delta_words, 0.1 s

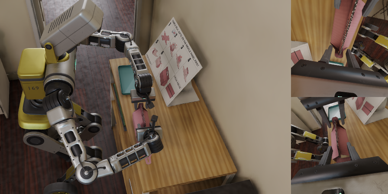R 77 1210 861, -15 55 82, 98 0 18, 46. L 58 1201 970, -2 99 11, -98 0 -18, 44. Base. Camera 1316, 5 76 65, 100 -6 0

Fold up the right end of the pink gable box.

R right 5 up 1 near 28 tipnear 9 tipright 2 L away 2 tipnear 8 tipright 1 B500500500
